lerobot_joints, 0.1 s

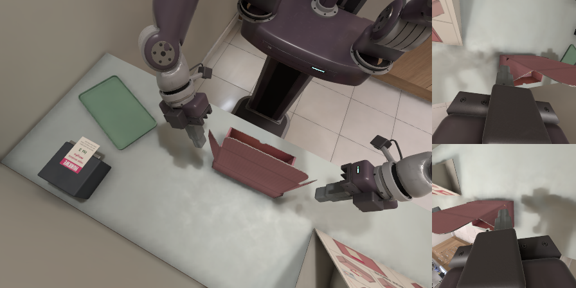R joints 6 32 10 92 44 44 -43, 543 -126 1017, 22 47 -86, 14 -88 -45, 0. L joints 11 36 -8 109 40 40 -42, 522 184 1020, 25 -37 -90, -7 -93 36, 0. Torso joints 718. Base. Camera 706 -30 1488, -35 -11 -93, -47 88 7
{"right_j1.pos": 5.5, "right_j2.pos": 31.8, "right_j3.pos": 9.7, "right_j4.pos": 92.2, "right_j5.pos": 44.1, "right_j6.pos": 44.3, "right_j7.pos": -42.6, "right_grip.pos": 0, "left_j1.pos": 10.8, "left_j2.pos": 36.3, "left_j3.pos": -8.4, "left_j4.pos": 108.5, "left_j5.pos": 40.0, "left_j6.pos": 39.5, "left_j7.pos": -42.5, "left_grip.pos": 0, "t1.pos": 717.7, "forward.pos": 0.0, "left.pos": 0.0, "turn_left.pos": 0.0}

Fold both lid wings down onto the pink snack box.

{"right_j1.pos": 5.5, "right_j2.pos": 31.7, "right_j3.pos": 9.8, "right_j4.pos": 92.3, "right_j5.pos": 44.1, "right_j6.pos": 44.2, "right_j7.pos": -42.7, "right_grip.pos": 0, "left_j1.pos": 10.1, "left_j2.pos": 38.6, "left_j3.pos": -8.2, "left_j4.pos": 105.8, "left_j5.pos": 46.1, "left_j6.pos": 42.6, "left_j7.pos": -46.8, "left_grip.pos": 0, "t1.pos": 717.7, "forward.pos": 0.1, "left.pos": 0.0, "turn_left.pos": 0.0}
